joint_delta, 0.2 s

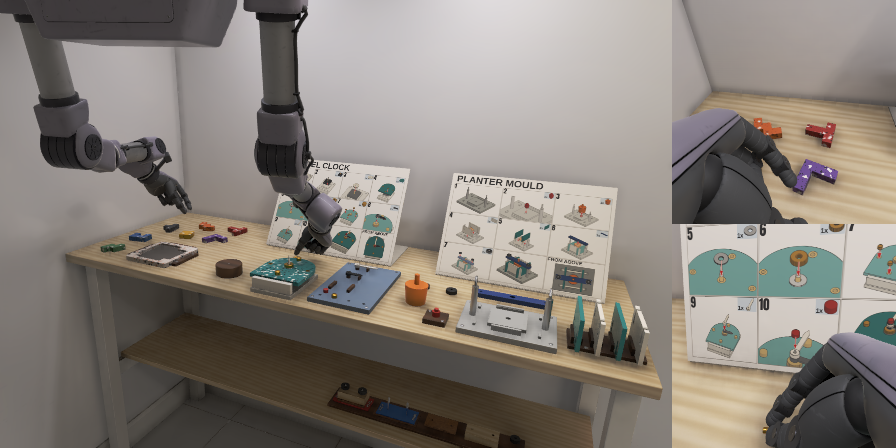R joints 9 -3 58 33 -28 9, 504 -154 36, 11 61 -79, 94 -32 -12, 0, tips 15 40 125, 21 51 126, 5 43 74, -11 40 66, -27 37 59. L joints 7 2 80 23 -48 16, 531 207 135, 5 -51 -86, -97 -24 8, 15, tips 15 -25 125, 22 -67 125, 5 -43 74, -11 -40 66, -27 -37 59. Torso joints 790. Base. Camera -785 -449 511, 95 14 -28, 15 -99 2

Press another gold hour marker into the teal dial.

R495499503508503500501t501501499i500497499m500500500r500500499l500500500 L499500501500500500499t499499499i500500500m500500499r500500500l500500501 B500500500
